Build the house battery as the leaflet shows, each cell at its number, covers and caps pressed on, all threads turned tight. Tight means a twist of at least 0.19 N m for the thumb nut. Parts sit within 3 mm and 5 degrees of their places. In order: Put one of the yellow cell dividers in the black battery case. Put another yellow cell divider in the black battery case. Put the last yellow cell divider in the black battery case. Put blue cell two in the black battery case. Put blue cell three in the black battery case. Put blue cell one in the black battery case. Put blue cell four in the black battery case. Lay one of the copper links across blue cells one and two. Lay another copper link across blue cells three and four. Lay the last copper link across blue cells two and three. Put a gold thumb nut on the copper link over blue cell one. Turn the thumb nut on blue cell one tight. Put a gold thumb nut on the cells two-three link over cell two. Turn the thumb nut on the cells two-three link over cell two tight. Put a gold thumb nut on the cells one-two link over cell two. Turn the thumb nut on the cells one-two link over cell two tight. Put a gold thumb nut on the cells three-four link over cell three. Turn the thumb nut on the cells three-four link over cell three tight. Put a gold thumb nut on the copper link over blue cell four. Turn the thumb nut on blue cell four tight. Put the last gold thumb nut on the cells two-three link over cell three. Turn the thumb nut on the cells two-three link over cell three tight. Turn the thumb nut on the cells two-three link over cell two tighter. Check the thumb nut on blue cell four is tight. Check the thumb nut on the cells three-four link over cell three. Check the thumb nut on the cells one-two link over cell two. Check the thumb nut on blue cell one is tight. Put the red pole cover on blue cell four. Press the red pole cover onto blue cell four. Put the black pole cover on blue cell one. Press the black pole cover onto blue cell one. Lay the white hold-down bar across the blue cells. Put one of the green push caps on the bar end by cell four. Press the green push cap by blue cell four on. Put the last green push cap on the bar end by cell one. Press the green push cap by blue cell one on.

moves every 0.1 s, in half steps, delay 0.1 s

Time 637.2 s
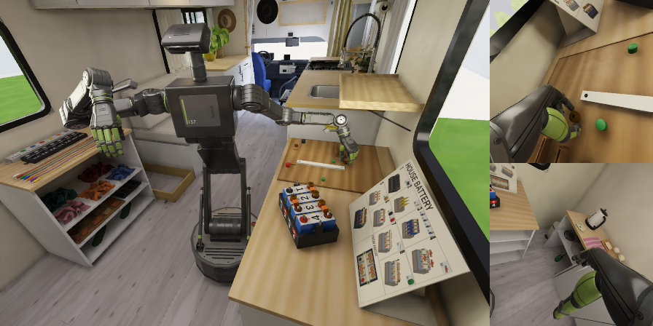C534 R388581418500600500531500405096t515488623i521606624m504606625r487607622l472604602e322572468 L626671504500600502461498592015t515474624i516432625m506457574r490460566l479461560e548617542

Lt500496500i500505500
Lt500496500i500505500
Lt500499500i499500500
Lt500495498i500505498m500500499r500500499l500500499
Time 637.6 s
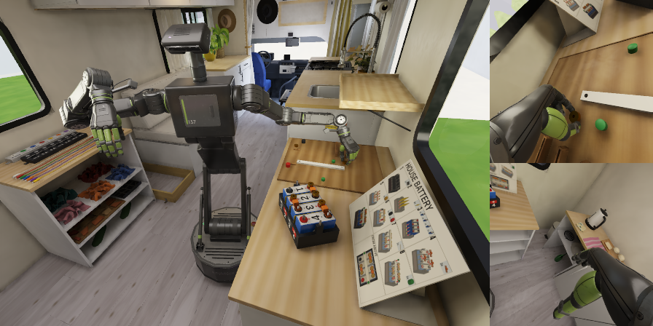C534 R388581418500600500531500405096t515488623i521606624m504606625r487607622l472604602e322572468 L626671504500600502461498592010t515471625i515436626m506457574r490460566l479461560e548617542

Lt501490497i502511497m500500497r500500497l500500498
Lt501486496i502515495l501500497
Lm500500497r500500497
Lt501486496m500500497r500500497l501499497
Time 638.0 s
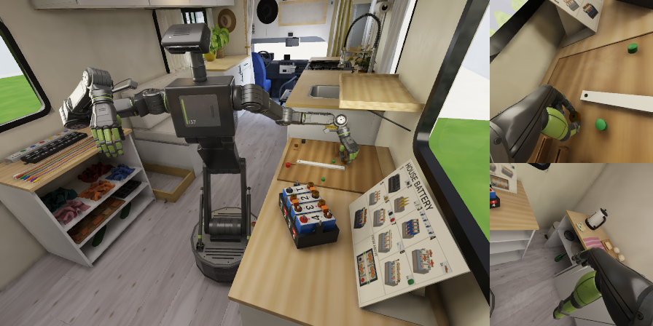C534 R388581418500600500531500405096t515488623i521606624m504606625r487607622l472604602e322572468 L626671504500600502461498592009t515471624i516437625m506457572r490460564l479461558e548617542

Li502513496m500500497r500500497
Lm500500497r500500497l500500498
Lm500500497r500500497l500500498
L495484498
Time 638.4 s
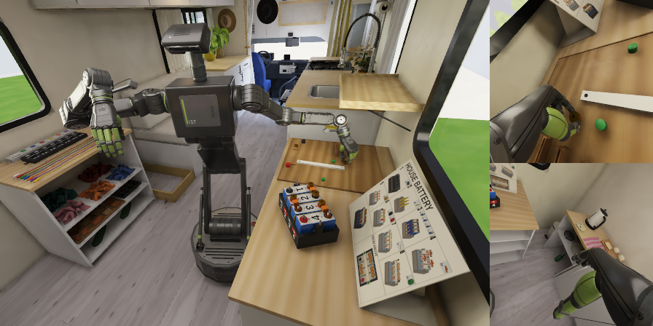C534 R388581418500600500531500405096t515488623i521606624m504606625r487607622l472604602e322572468 L626671504500600502461498592009t515470624i515438625m506456568r490460560l479461555e548617542

L489458498m500500497r500499497l500499498
L464450494e471502525
L425466487m500500497l500499498e439526526
L398482482
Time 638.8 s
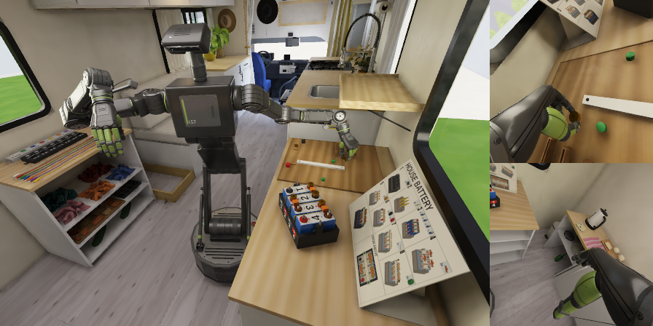C534 R389581418500600500531500405096t515488623i521606624m504606625r487607622l472604602e322572468 L621664503500600502461498592009t515470624i515437625m506456565r490459557l479460552e541619547

L391490480m500499498r499499499l500499499
L400478483
L420450484e447500524
L449430489r500498499e474506505
